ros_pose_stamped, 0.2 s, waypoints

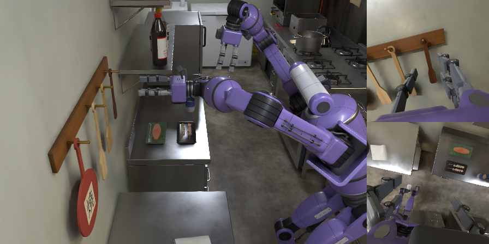R 465 -255 581, 20 1 -98, 0 -100 -1, 128. L 795 -40 565, 100 0 0, 0 -100 -1, 58. Camera 643 1163 1132, 0 -86 -51, -100 0 -1
right_pose: {position: {x: 0.4654, y: -0.2550, z: 0.5808}, orientation: {x: -0.995, y: 0.000, z: -0.101, w: 0.003}}
right_gripper: {position: 0.1279}
left_pose: {position: {x: 0.7947, y: -0.0400, z: 0.5649}, orientation: {x: -0.708, y: 0.002, z: -0.706, w: 0.004}}
left_gripper: {position: 0.0581}

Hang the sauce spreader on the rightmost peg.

finished: true
